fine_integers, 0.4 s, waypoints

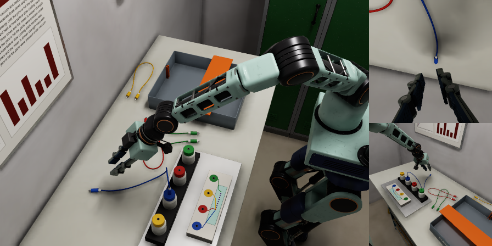R 651 376 128, 57 18 -81, -53 83 -19, 28. Base. Camera 219 967 1105, 22 -63 -74, -94 -33 0
65072,37587,12810,-7804,23822,-92,2760,0,0,0

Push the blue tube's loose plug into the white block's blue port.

70730,40945,5413,-4790,23179,2058,2759,1,19,0
